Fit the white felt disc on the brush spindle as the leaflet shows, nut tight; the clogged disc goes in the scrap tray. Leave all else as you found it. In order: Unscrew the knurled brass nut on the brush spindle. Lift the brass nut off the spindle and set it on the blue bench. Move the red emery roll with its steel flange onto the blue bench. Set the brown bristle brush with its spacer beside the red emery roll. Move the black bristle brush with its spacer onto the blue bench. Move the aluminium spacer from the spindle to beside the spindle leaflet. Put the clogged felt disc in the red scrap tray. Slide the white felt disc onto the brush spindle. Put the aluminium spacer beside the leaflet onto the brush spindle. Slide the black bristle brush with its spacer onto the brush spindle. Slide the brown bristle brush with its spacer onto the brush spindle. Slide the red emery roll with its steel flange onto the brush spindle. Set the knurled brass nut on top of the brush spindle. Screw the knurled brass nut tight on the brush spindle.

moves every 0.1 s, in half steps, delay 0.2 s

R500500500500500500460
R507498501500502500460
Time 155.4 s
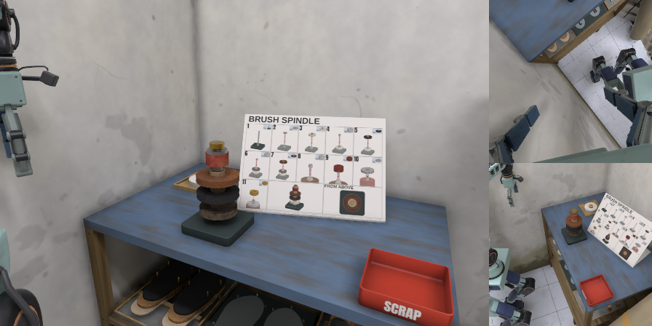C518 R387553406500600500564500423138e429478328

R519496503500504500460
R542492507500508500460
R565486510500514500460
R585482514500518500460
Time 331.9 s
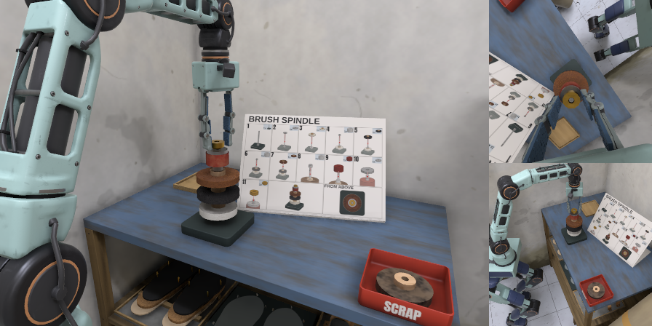C518 R483550447500600500429500429048e447482367

R500500500500396500500
R500500500500398500500
R500500500500398500500
R500500500500398500500
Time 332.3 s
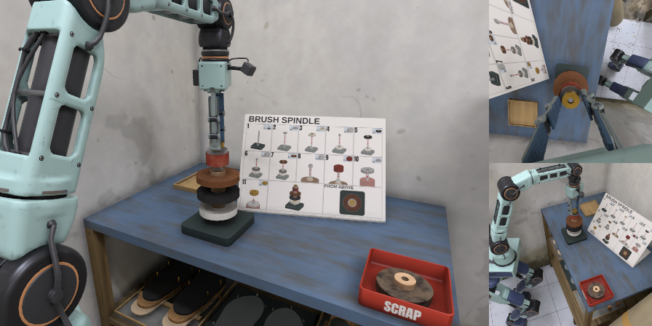C518 R483550447500600500500500400048e448482366

R500500500500398500500
R500500500500398500500
R500500500498396499500
R500500500498396499500
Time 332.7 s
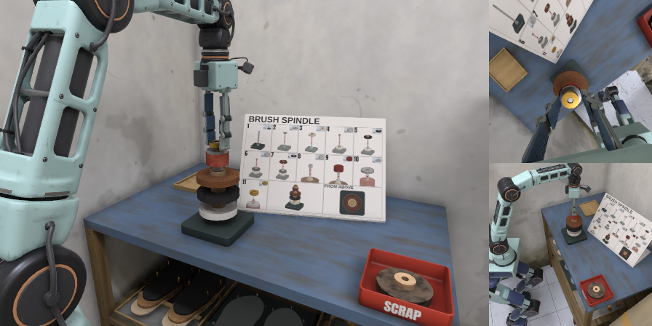C518 R483550447500600500569501428048e450482365

R500500500500398500500
R501500498500398500500
R500502500500396500500
R499502502500396500500
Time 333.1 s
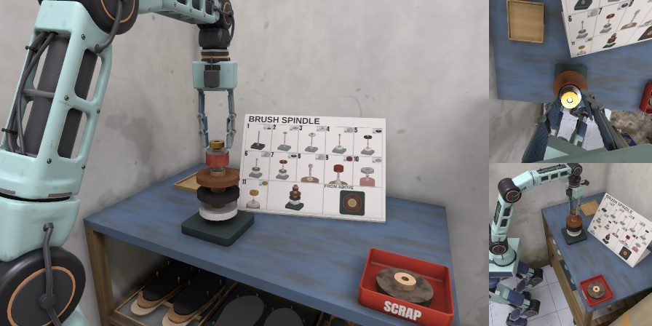C518 R483550447500600500600500497048e452482365

R500500500500396500500
R500500500500396500500
R500500500500398500500
R500500500500398500500
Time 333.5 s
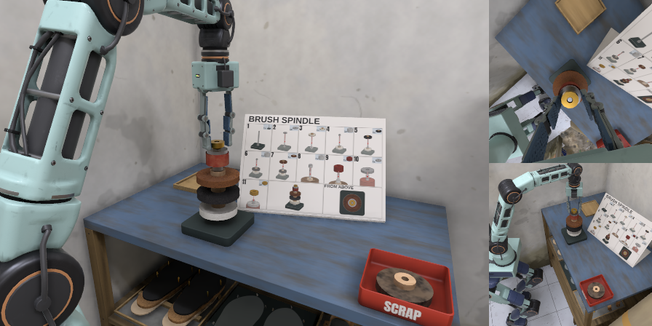C518 R483550447500600500573500569048e454482364

R500500500500396500500
R500500500500396500500
R500500500500398500500
R500500500500398500500
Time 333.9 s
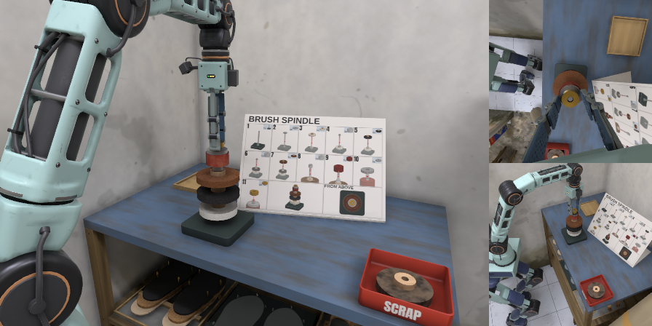C518 R483550447499600500504500600048e456483363

R502500501500400500500
R500500500500418500500
R500500500500444500483
R500500500500490500500
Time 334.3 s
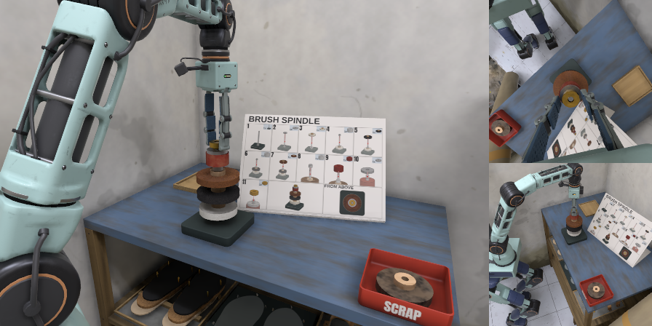C518 R483550447499600500434500575048e459484363

R500500500500534500500
R500500500500570500500
R501500498500594500500
R501500498500604500500
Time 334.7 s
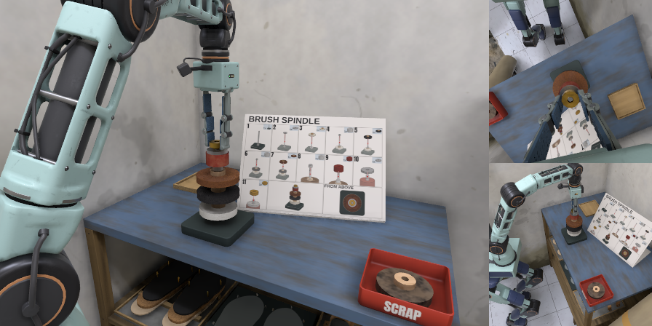C518 R483550447499600500425499566037e459484363

R501500498498604499493
R501500498498604499504
R500500500498604499500
R500500500500602500500
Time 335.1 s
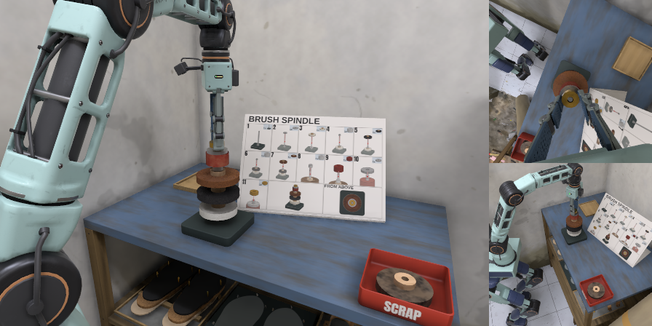C518 R483550447499600500489500599037e457483363

R502500501500602500500
R502500501500606500500
R502498501500604500500
R502498501500604500500
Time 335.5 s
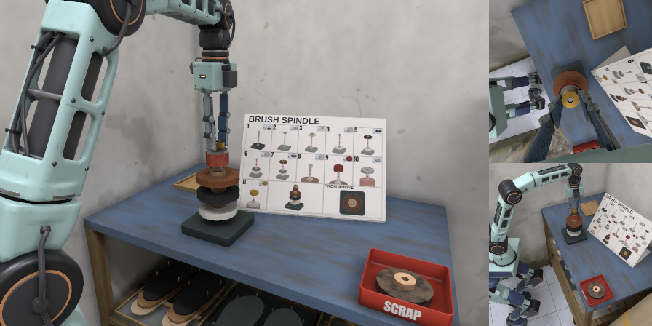C518 R483550447499600500562500579036e454483364

R502498501500604500500
R502498501500604500500
R503498503500604500500
R503498503500604500500
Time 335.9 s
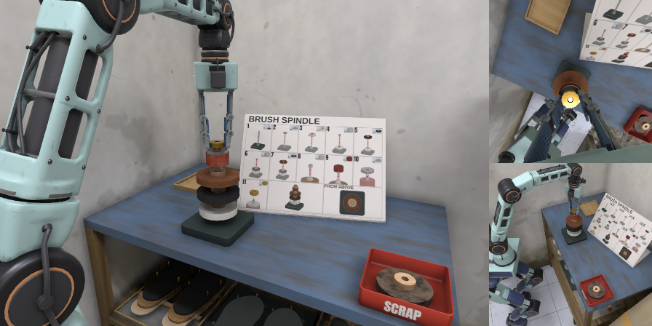C518 R483550447499600500599501512036e452482364

R503498503500604500500
R504498501501604498500
R504498501501604498500
R504498501501604498500
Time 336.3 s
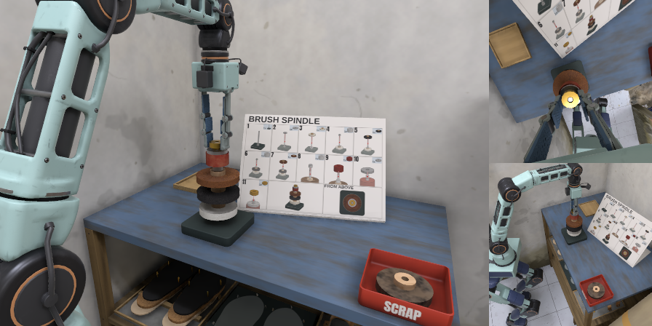C518 R482550447499600499579501439036e450482366

R504498501500604500500
R504498501500604500500
R504498501498604499500
R506498500498604499500
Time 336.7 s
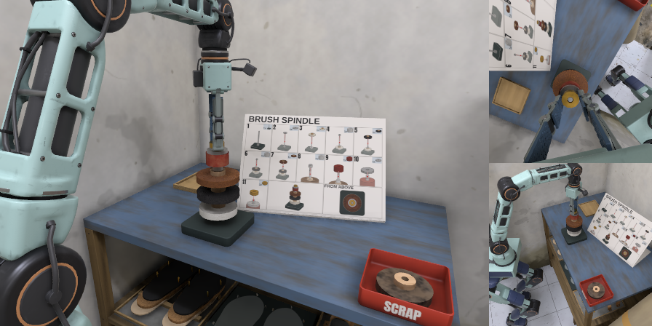C518 R482550447499600500514500401036e449482366

R504498498498604499500
R504498498498604499500
R504498498498604499500
R504498498498604499500
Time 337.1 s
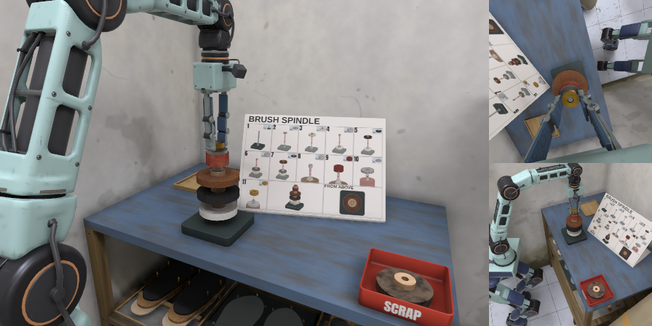C518 R482550447499600500441499420036e447482367

R504498498498600499500
R504498498500582500500
R503498497500558500500
R503498497500532500500
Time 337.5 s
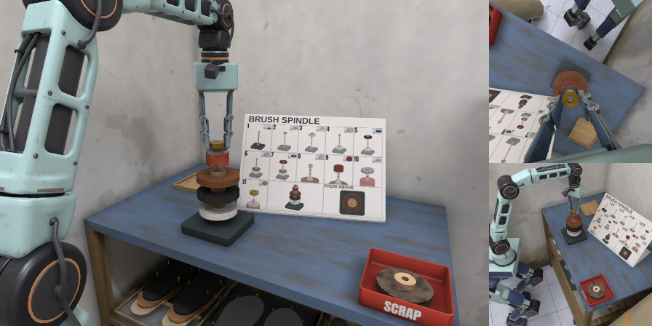C518 R483550447499600500401499484036e445482368

hold
hold
R503498497500478500512
R503498497500452500500
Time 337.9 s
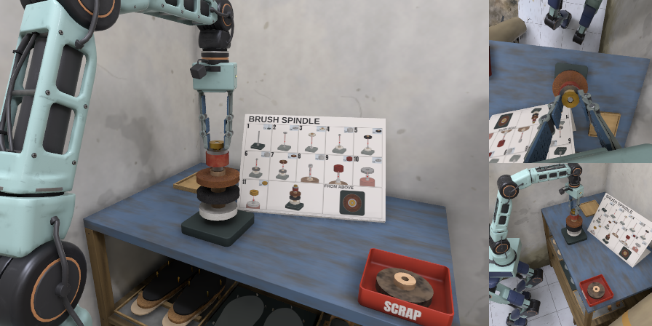C518 R483550447499600500401499511036e444482368

R501498498500426500500
R499500502500406500500
R500502500500398500500
R500500500500396500500
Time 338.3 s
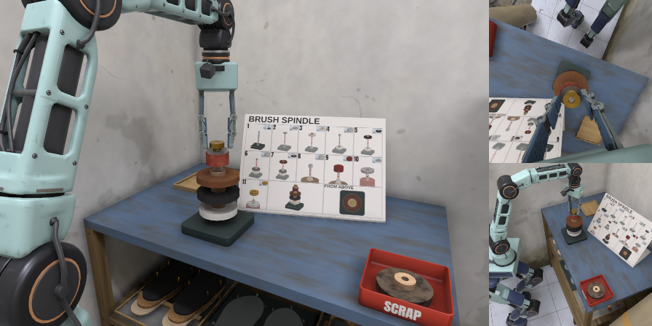C518 R483550447499600500402499480049e445482368

R500500500500396500500
R500500500500396500500
R500500500500396500500
R500500500500396500500
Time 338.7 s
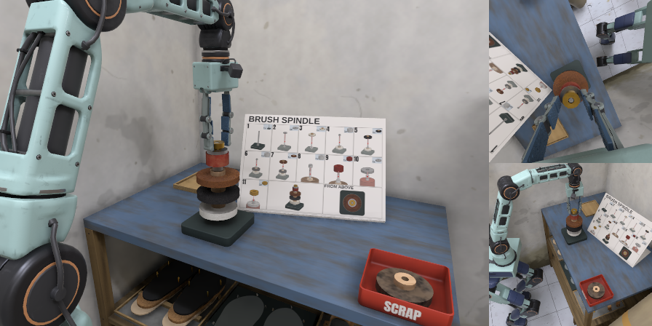C518 R483550447499600500444500417049e447482367

R500500500500396500500
R500500500500396500500
R500500500500396500500
R500500500500396500500
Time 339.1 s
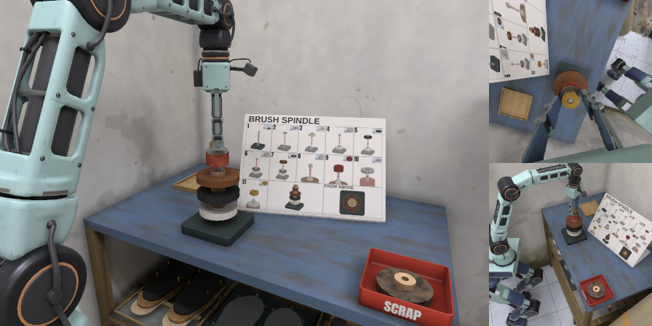C518 R483550447499600500519500402049e449482366

R500500500500396500500
R500500500500396500500
R500500500500396500500
R500500500500396500500
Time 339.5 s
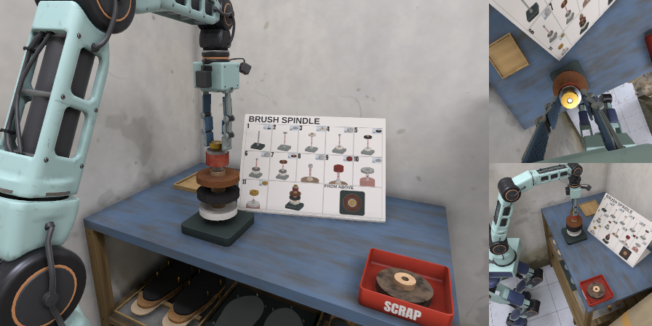C518 R483550447499600500583501444049e451482365

R500500500500396500500
R500500500500396500500
R500500500500396500500
R500500500500396500500
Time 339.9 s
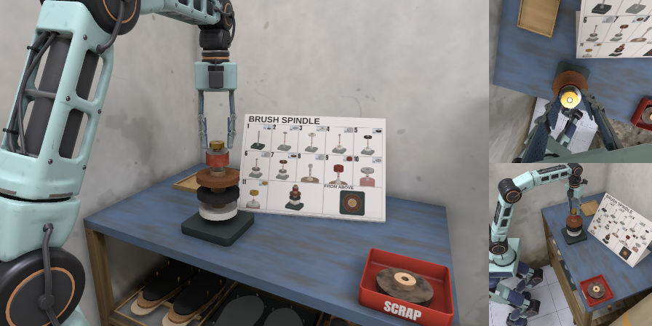C518 R483550447499600500598501518049e453482365

R500500500500396500500
R500500500500396500500
R500500500500398500500
R500500500500402500500
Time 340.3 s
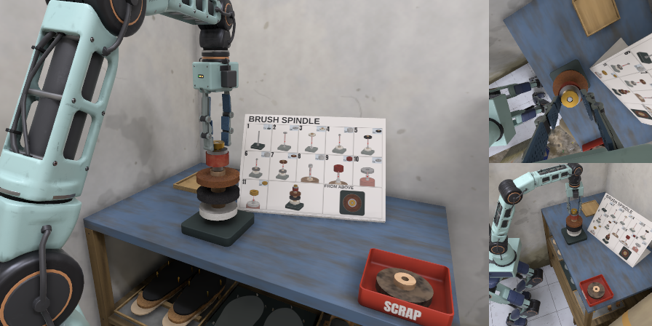C518 R483550447499600500557501582049e455483364

R500500500500418500500
R500500500500444500482
R500500500500490500500
R500500500500536500500
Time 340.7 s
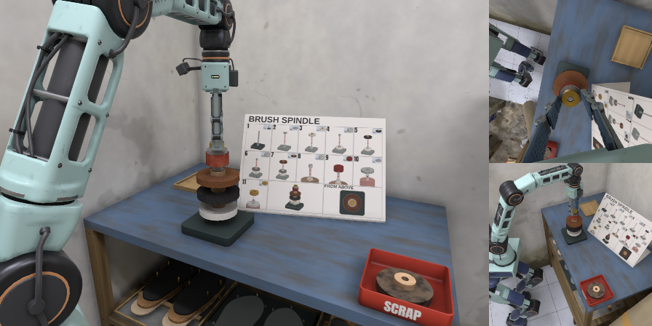C518 R483550447499600499489500599049e457483363

R500500500500572500500
R500500500500594500500
R500500500500602500493
R500500500501604498504
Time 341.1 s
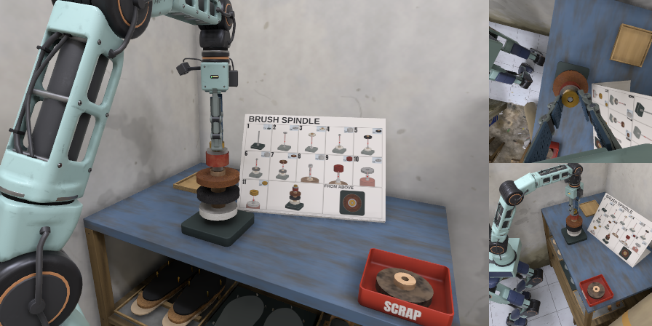C518 R483550447499600500508500600037e456483364

R502500501500604500500
R502500501500604500500
R502500501500604500500
R502500501500604500500
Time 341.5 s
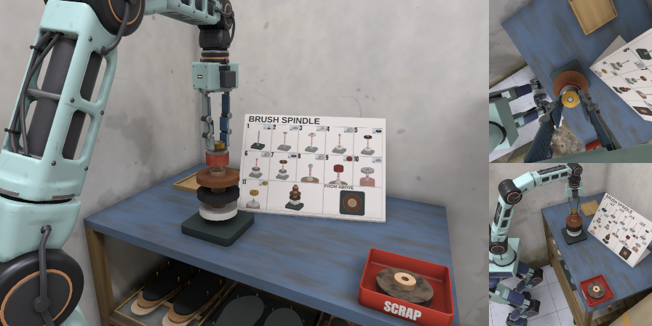C518 R483550447499600500575501566037e454483364

R502500501500604500500
R503500503500604500500
R503500503500604500500
R503500503500604500500
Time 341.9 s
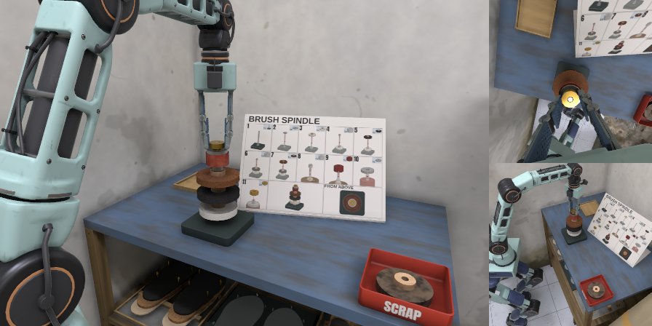C518 R483550447499600500600501494036e452482365

R503500503501604498500
R504500501501606498500
R504500501500606500500
R503500500500604500500
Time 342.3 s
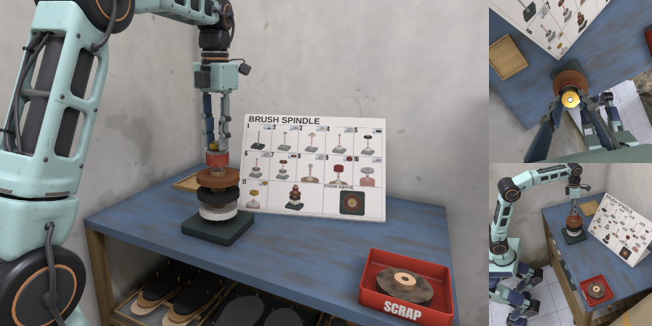C518 R482551447499600500568500426037e450482366

R503500500500604500500
R501500498500602500500
R500500500500578500500
R499500502500466500500
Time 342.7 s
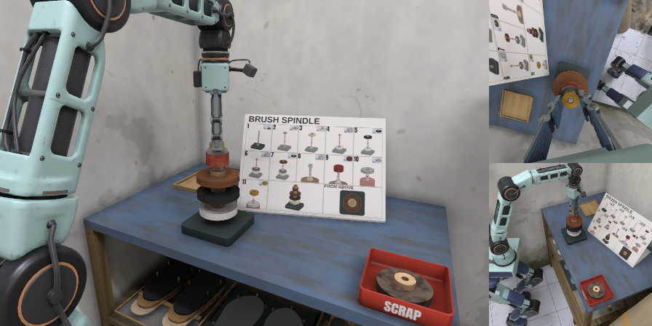C518 R483551447499600500496500400036e448482367

hold
R502500501500474500500
hold
hold
